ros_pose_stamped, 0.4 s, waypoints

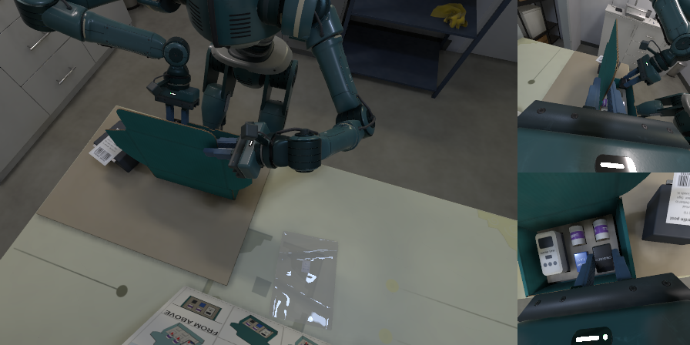R 361 -52 144, 48 1 -88, 7 -100 3, 31. L 470 137 292, 7 -94 -34, -100 -7 0, 14. Base. Camera 743 356 810, -43 -17 -89, -36 93 -1
right_pose: {position: {x: 0.3609, y: -0.0523, z: 0.1436}, orientation: {x: 0.968, y: 0.039, z: 0.248, w: 0.006}}
right_gripper: {position: 0.0308}
left_pose: {position: {x: 0.4702, y: 0.1369, z: 0.2918}, orientation: {x: 0.600, y: -0.559, z: 0.420, w: 0.390}}
left_gripper: {position: 0.0136}
base: {forward: 0.0000, left: 0.0000, turn_left: 0.000}

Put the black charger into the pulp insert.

right_pose: {position: {x: 0.3609, y: -0.0466, z: 0.0911}, orientation: {x: 0.974, y: 0.052, z: 0.213, w: 0.058}}
right_gripper: {position: 0.0201}
left_pose: {position: {x: 0.4703, y: 0.1370, z: 0.2918}, orientation: {x: 0.600, y: -0.558, z: 0.420, w: 0.390}}
left_gripper: {position: 0.0135}
base: {forward: 0.0000, left: 0.0001, turn_left: 0.000}
